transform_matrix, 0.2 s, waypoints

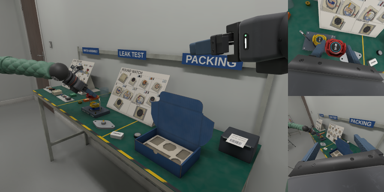R 581 -452 437, 58 81 -10, 81 -56 15, 110. L 704 276 154, 73 -6 -68, -8 -100 0, 65. Base. Camera 255 -556 438, 69 65 -31, 69 -73 1
right matrix: -0.061 0.812 0.580 0.581 0.171 -0.564 0.808 -0.452 0.983 0.149 -0.105 0.437; gripper: 0.110
left matrix: 0.680 -0.076 0.729 0.704 -0.050 -0.997 -0.058 0.276 0.731 0.003 -0.682 0.154; gripper: 0.065
base: 0.000 0.000 0.000

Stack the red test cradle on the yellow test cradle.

right matrix: -0.062 0.812 0.580 0.580 0.172 -0.564 0.808 -0.452 0.983 0.150 -0.105 0.437
left matrix: 0.677 -0.121 0.726 0.709 -0.083 -0.993 -0.089 0.326 0.731 0.000 -0.682 0.157; gripper: 0.054
base: 0.000 -0.001 0.000
